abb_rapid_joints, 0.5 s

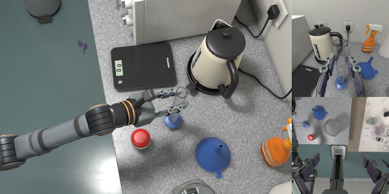R joints 114 -17 4 7 -116 19, 612 -36 441, 0 0 -100, 0 -100 0, 106. L joints 17 9 107 -6 -55 14, 685 295 217, 92 18 -34, 19 -98 -1, 30. Torso joints 800. Camera 524 1 1060, 8 35 -93, 98 -21 1
T_ROB_R: MoveAbsJ [113.8,-16.8,3.5,7.4,-116.1,18.8], vmax, fine, tool0;
T_ROB_R: g_MoveTo 105.9;
T_ROB_L: MoveAbsJ [17.5,9.0,106.5,-5.7,-55.2,13.9], vmax, fine, tool0;
T_ROB_L: g_MoveTo 30.2;
Set_torso [800.1];

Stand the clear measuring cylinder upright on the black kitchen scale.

T_ROB_R: g_MoveTo 106.0;
T_ROB_L: MoveAbsJ [20.0,22.5,106.6,-8.0,-62.9,29.0], vmax, fine, tool0;
T_ROB_L: g_MoveTo 0.0;
